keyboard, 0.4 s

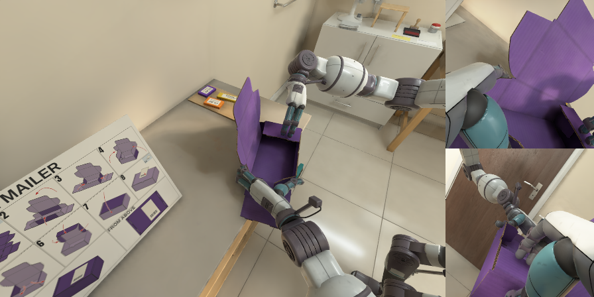R 259 535 594, -15 91 -38, -33 -40 -85, 55, tips 21 21 153, 30 96 155, 6 96 154. L 171 571 419, 34 30 89, 94 -5 -34, 119, tips 21 35 138, 30 -151 138, 6 -150 140. Base. Camera 1416, 2 74 68, 100 -2 0

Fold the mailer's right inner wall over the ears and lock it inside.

R> x1 thumb 1 0 0 L> a1 r1 s2
